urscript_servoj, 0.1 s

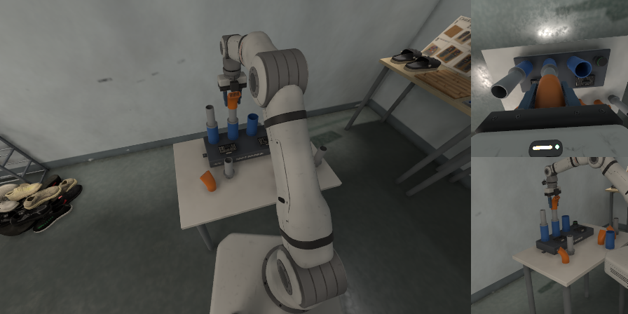R joints -19 42 65 0 73 -1, 687 211 271, -1 0 -100, 33 -94 0, 48. Torso joints 448. Base. Camera -1 155 753, 62 4 -79, 6 -100 0
servoj([-0.3249, 0.7408, 1.1307, 0.0013, 1.2755, -0.0133])
rq_move(144)
set_torso([0.448])
set_base([0.000, 0.000, 0.0000])

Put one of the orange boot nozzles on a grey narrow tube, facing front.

servoj([-0.3250, 0.7419, 1.1358, 0.0013, 1.2699, -0.0128])
rq_move(155)
